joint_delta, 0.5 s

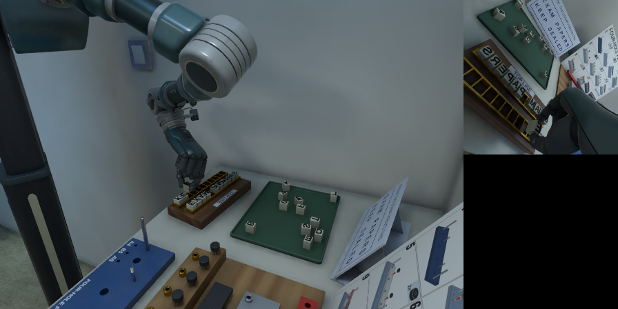R joints 49 54 -109 128 -143 110 -29, 226 -253 68, -32 -11 -94, 36 -93 -1, 7, tips 15 31 124, 16 61 125, 6 45 63, -10 42 56, -22 42 51. Torso joints 832. Base. Camera -39 -849 439, 51 76 -41, 82 -57 -2

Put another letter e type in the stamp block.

R519490472484514480519493t502512497i502489497m500500501r500501499l500500500 B500500500
